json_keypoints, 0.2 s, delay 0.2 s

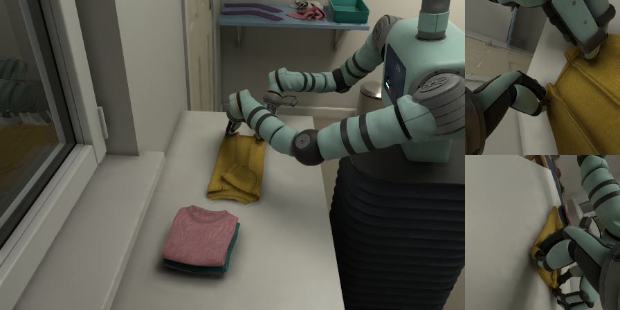R 443 -138 813, 35 10 -93, 5 99 12, 4, tips 13 35 101, 17 50 103, 3 53 104. L 551 -145 813, 34 -1 -94, 3 100 0, 5, tips 13 -34 102, 17 -50 104, 3 -53 104. Base. Camera 450 1002 1542, 6 -81 -58, -100 -8 1
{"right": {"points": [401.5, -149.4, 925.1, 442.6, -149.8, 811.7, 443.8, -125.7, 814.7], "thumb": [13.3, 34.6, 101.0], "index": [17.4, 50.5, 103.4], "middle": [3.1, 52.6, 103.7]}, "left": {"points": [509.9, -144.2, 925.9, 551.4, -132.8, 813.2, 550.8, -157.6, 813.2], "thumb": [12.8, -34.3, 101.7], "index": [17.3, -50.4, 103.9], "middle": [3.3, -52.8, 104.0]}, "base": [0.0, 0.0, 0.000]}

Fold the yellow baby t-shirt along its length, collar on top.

{"right": {"points": [402.2, -141.9, 924.8, 443.2, -143.7, 811.6, 444.2, -123.8, 813.4], "thumb": [14.0, 42.3, 98.8], "index": [17.5, 43.4, 101.7], "middle": [4.1, 47.8, 103.0]}, "left": {"points": [510.5, -137.4, 925.1, 551.6, -130.6, 812.1, 551.1, -150.6, 812.5], "thumb": [14.3, -44.1, 97.8], "index": [17.0, -42.9, 101.0], "middle": [3.3, -49.0, 102.6]}, "base": [-0.1, 0.1, 0.000]}
